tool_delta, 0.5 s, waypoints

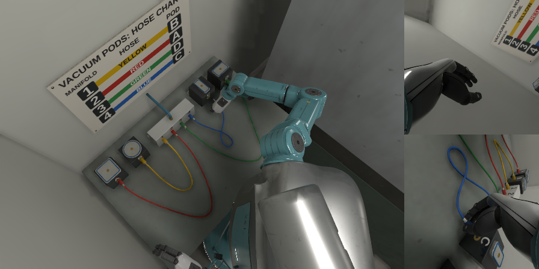R 81 1130 576, -8 87 49, -63 33 -70, 10, tips 15 33 125, 24 58 126, 6 57 126. L -125 911 -55, -87 39 28, 29 89 -34, 25, tips 15 -26 124, 24 -67 126, 6 -67 125. Base. Camera 1181, 0 94 35, 100 -1 0

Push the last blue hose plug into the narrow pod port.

R491502506492533485490t500512497i499495498m500494497 Lt500500500i500500500m500499500
